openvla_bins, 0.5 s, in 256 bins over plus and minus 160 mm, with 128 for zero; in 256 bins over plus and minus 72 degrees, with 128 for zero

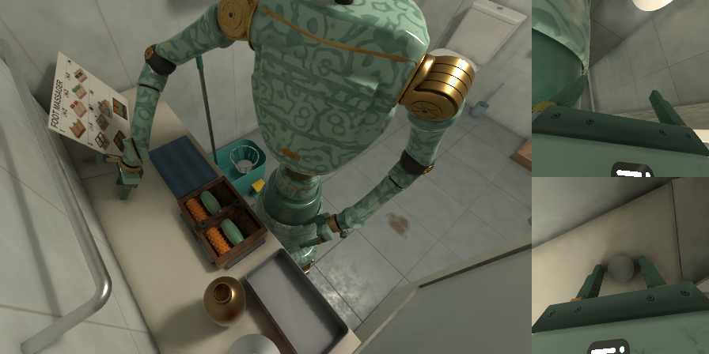R -526 45 935, -54 65 54, -45 -76 47, 62. L 151 230 1032, -80 39 46, -20 54 -82, 110. Base. Camera 1606, 6 -56 -83

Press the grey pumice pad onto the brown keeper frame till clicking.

129 124 122 128 128 128 69 128 128 128 128 128 128 255 128 128 128
